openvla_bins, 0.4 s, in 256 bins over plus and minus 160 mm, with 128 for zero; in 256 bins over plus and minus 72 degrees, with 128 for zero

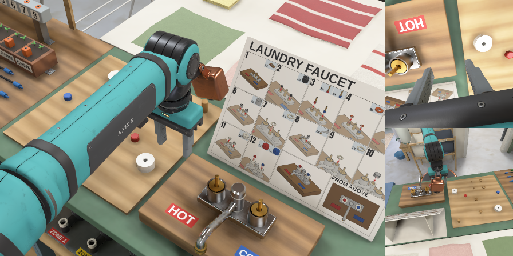R -38 34 971, 0 70 72, -83 -40 38, 54. Camera 873, 0 -69 -72

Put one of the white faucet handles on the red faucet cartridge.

110 123 142 128 75 73 125
